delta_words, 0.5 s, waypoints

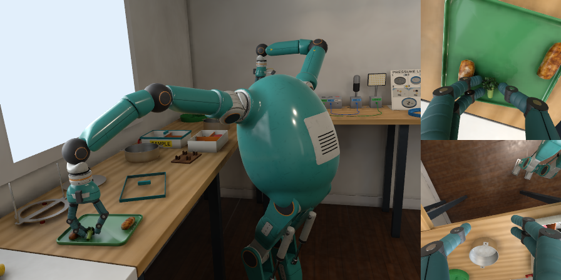R 269 263 1977, -7 100 4, -44 0 -90, 70, tips 0 -44 146, 12 43 147, -12 43 147. L -380 479 890, 0 100 -1, 100 0 3, 24, tips 0 21 146, 12 -23 146, -12 -17 147. Base. Camera 507, -2 26 97, 100 7 0

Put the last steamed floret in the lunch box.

R open 1t500500500i500500500m500500500 L left 3 up 51 away 55 cw 14 close 15t500496499i500503499m500503499
